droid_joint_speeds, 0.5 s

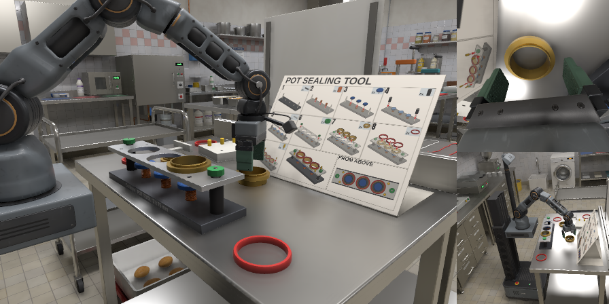R joints 22 40 87 0 54 38, 541 -193 59, -1 0 -100, -86 -51 1, 94. Torso joints 519. Base. Camera 24 -754 273, 60 76 -24, 78 -62 -1

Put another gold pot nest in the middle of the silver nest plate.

[-0.01, 0.11, -0.03, 0.00, -0.07, 0.01, 0.00, 0.000, 0.000, 0.000, 0.000]
